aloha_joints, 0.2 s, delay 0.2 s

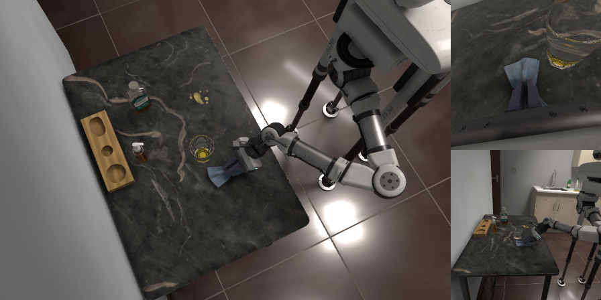R joints -76 86 110 142 151 63 -73, 675 4 770, 68 -10 -72, -14 -99 -1, 9. Torso joints 556. Base. Camera 926 330 2102, -20 -27 -94, -84 55 2
[-1.329, 1.501, 1.923, 2.473, 2.628, 1.095, -1.277, 0.08, 0.556, 0.000, 0.000, 0.000]

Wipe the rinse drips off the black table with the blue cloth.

[-1.380, 1.566, 1.900, 2.275, 2.468, 0.873, -1.107, 0.04, 0.555, 0.000, 0.000, 0.000]
